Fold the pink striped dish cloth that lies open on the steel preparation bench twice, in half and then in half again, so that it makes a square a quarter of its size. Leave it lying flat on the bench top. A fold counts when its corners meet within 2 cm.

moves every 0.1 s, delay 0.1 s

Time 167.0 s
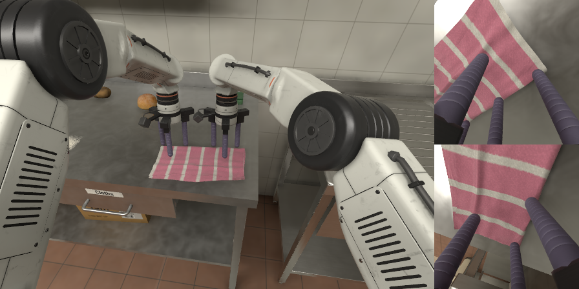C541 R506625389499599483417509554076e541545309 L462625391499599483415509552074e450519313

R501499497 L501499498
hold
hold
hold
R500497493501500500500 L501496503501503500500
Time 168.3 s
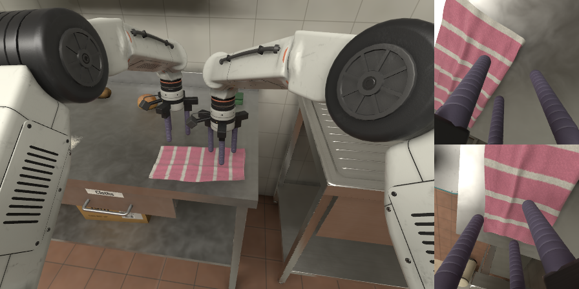C541 R502618373500599490417505555066e543518295 L465618402497599489443508582064e447523317

R487495481502500500497e498491492 L512494507503518499500
R485497483502500500500e498494495 L514496505503518499500
R485498486502500500500e498497497 L515499503503516498500
R490499491e499501500 L510500501502510499500
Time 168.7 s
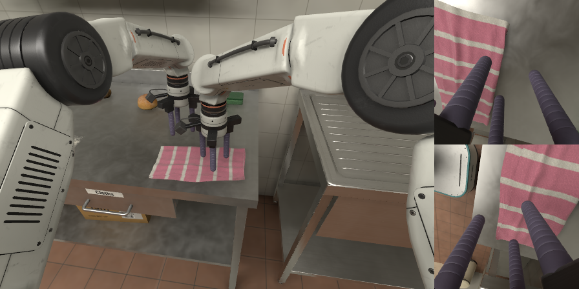C541 R495616365500600494417503556063e542514291 L470616405497600494468505594064e448524317

R497499497501500500500e501503502 Le493507505
Re501503503
R499499498 L501499499500501500500e490508505
R492501494501500500500e500504503 L509500499501507499500
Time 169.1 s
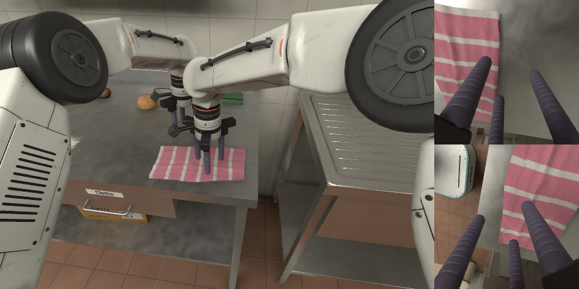C541 R493616364500600495417503556063e542513290 L472616406497600495474504596064e445525318

R483502491502500500500e499504503 L516502499502514498500
R478503490503500500500e493504502 L521503498503517498500
R478505491503500500500e492506503 L521504497503517499500
R481505494e495508506 L518504496502514499500
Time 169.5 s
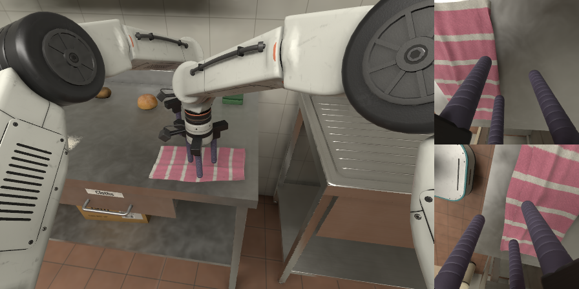C541 R485617361500600498417501556063e540514290 L478618406499600498494502600064e445525318

R486504496502500500500e496508506 L514504496502510499500
R493502498e498505503 L507502498
Re499504503 L503499498
R501498499500500501500 L501498499500500500500
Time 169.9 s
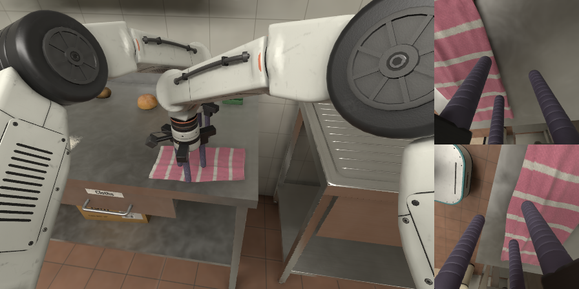C541 R480619360501600501417500556063e539515291 L483619405500600500507500600064e446525318

hold
hold
hold
hold
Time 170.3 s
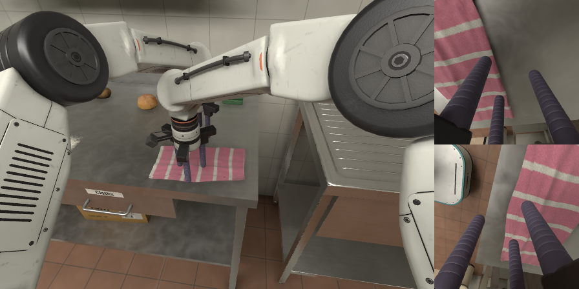C541 R480619360500600500417500556063e539515291 L483619405500600500507500600064e446525318

hold
R501499500
hold
hold
hold
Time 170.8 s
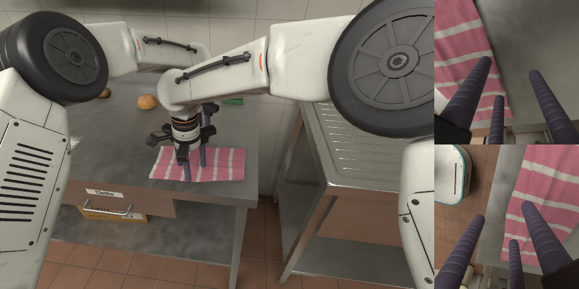C541 R480619360500600500417500556063e539515291 L483619405500600500507500600064e446525318

hold
Le494507505
Le488510507
L500499498e486511507
Le487512507
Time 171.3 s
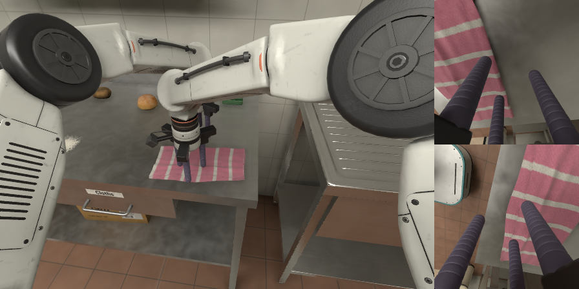C541 R480619360500600500417500556063e539515291 L483619405500600500507500600064e441527320

Le488513507
Le489514507
Le489514507
Le489514507
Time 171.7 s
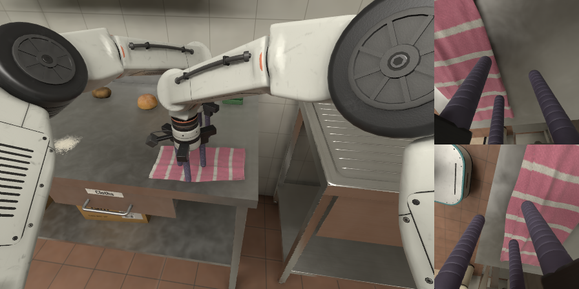C541 R480619360500600500417500556063e539515291 L483619405500600500507500600064e435531322

Le490515507
Le491516507
R501501500 L501501497
R501506505501500500500e503511511 L501506493499500500500e495509504
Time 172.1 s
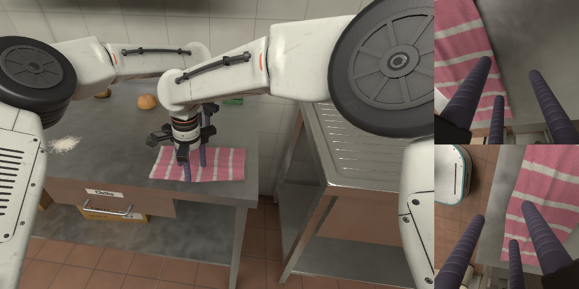C541 R480619361500600500417500556063e539516291 L483620405500600500507500600064e430535323

R502512509e505517515 L501511489
R502516513502500500500e501518514 L499517487498500500500
R502518513 L500518487
R501517509502500500500 L500517489499500500500
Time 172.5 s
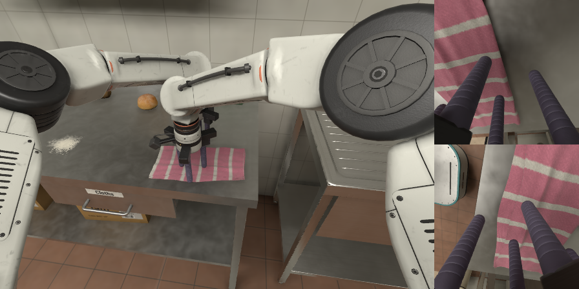C541 R480627366500600502417499556063e540522296 L483627400500600498507502600064e427537324

R501515505e502515511 L500515493
R501513501e506515511 L501513496
R502509500e505511508 L501509498
R501503499e502507505
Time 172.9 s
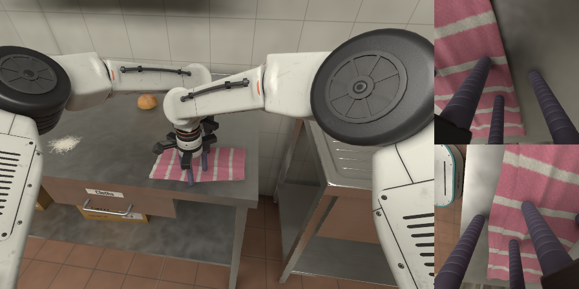C541 R481632368500600503417498556063e541526300 L483632398500600497507503600064e427538325

R501502500501500500490 L500503498499500500487
R501502501502500500490 L500503497
R501503502503500500490 L500503496498500501477
R501503504503500499500 L500503494497501501500
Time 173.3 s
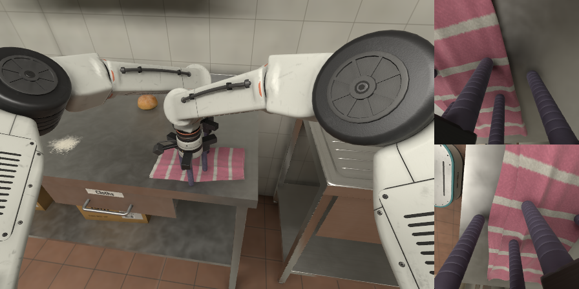C541 R481632368500600504417498556054e542526301 L483632398499600496507504600041e427539325

R502503507504500500490 L501503496497500500489
R502503507504500500490 L501503495497500500500
R502503507505501500490 L500503494497500500489
R501503506505501500490 L500503493496500500500
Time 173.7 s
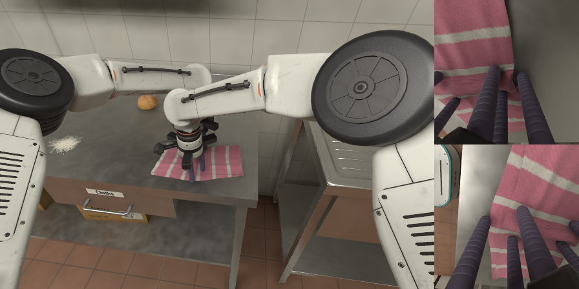C541 R481632370500600507417496556046e541526300 L483632397500600493507507600020e427539326

R501503506505500499490 L500503494496500501490
R501503508505500499490 L500503495496500501490
R501504507504500500490 L500503495496500500495
R501504505503500500490 L500503496498500500495
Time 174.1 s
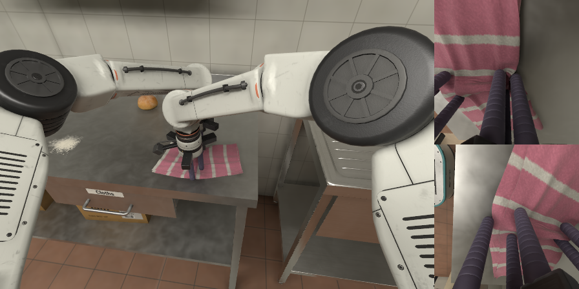C541 R481632371501599510417495555027e540525300 L483632396499599489507511599010e428540326

R501503504503501500490 L500503497499501500495
R501503503503501500490 L500503497499501500495
R501501503502500502490 L500500498499500503495
R501495503503500507490 L500495498498499507500
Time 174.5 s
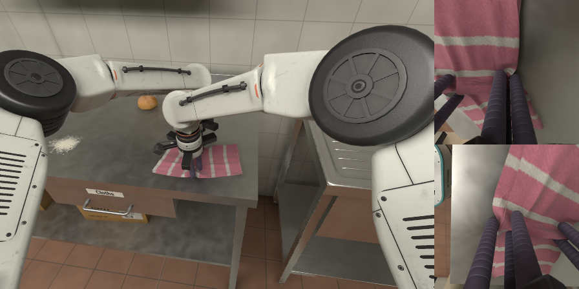C541 R481632372500599511417494555019e541525299 L483632395498599489507511599009e429540326

R501488502504500511491 L501488498499500511500
R502481499504500513491 L502481497499500513500
R501480497503501513494 L501479496499500513500
R500482498503501511495 L501483497500500512500
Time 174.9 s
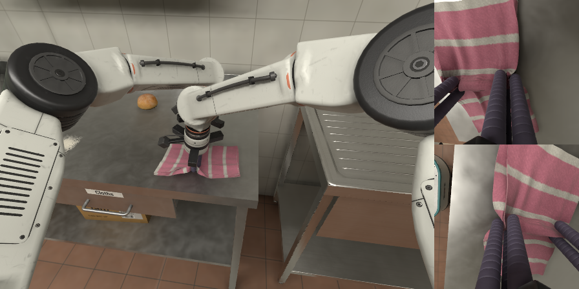C541 R481625372482597516420476555009e552519297 L483626394481597487504514599009e439536325

R500489500502500508495 L500489499500500509500
R500495500 L499494499
L499499499
hold
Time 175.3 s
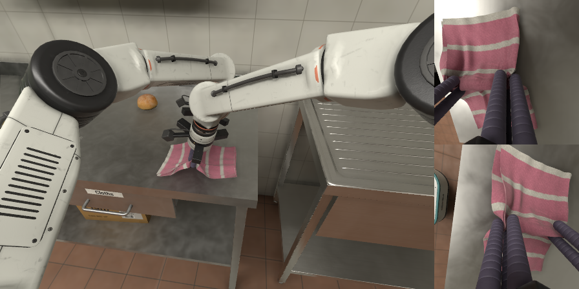C541 R481623372476595518422470555009e557518296 L482623394473595487503515599009e444536324

hold
hold
R492493499500500502500 L491493499500500502500
R481487499501500504500e499506505 L480487499500500504500
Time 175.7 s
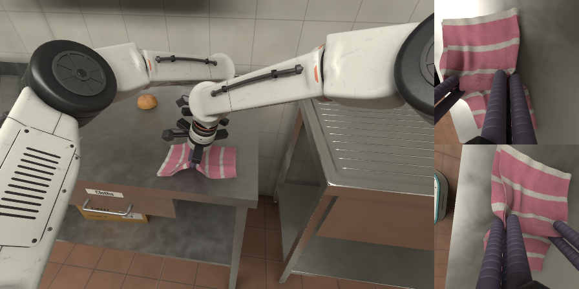C541 R479622372474595518422469555009e557518296 L481622394472595487503515599009e444535324

R470482498501500506500e497506504 L471482498500499506500
R464479498501500508500 L464478497500499508500
R461477498501500509500 L461476498500500509500e490492496
R461476498501500509500 L460476498500500509500e489493496
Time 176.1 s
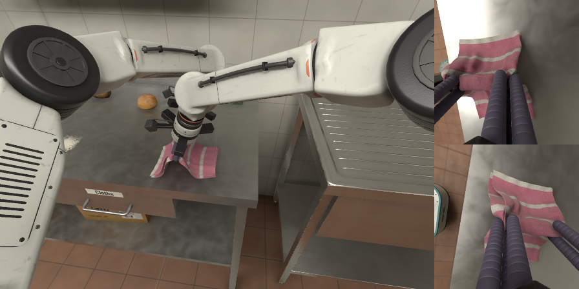C541 R464613372465592519426460554009e554519297 L466613394463592487501515599009e439530321

R461476499501500509500 L460477498500500509500e491492495
R461476499502500509500 L461476498500500509500e493492495
R461476498502500509500 L461475498500499509500e493493495
R463477498501500509500 L463476498500499509500e495494496
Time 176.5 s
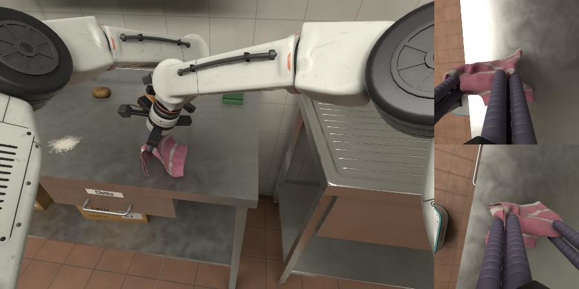C541 R446603372453586521432450554009e549520297 L448603394451586487498514599009e433524317

R472481498501500510500 L471481498500500510500e501496498
R485488497502500510500 L485488497500500511500e510500501
R511500497501500509500 L512500496500500509500
R534509497500500507500 L535510496500500507500
